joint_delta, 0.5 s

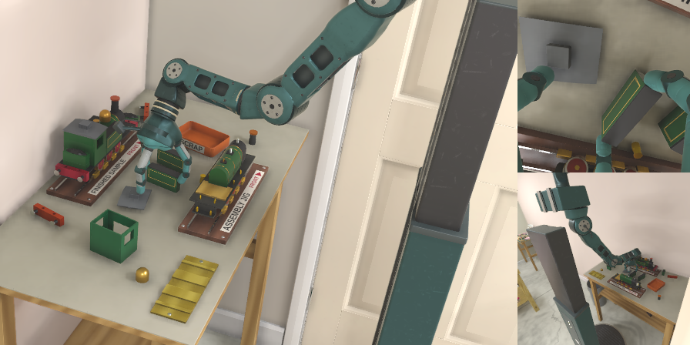R joints 17 24 65 40 -92 87, 512 -57 42, 0 0 -100, -23 -97 0, 99, tips 0 -64 153, 47 27 153, -48 28 153. Torso joints 833. Base. Camera 11 1374 1013, 15 -84 -52, -96 -25 12

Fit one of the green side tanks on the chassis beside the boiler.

R501464614477506647485t500499500i481488497m520488497 B500500500
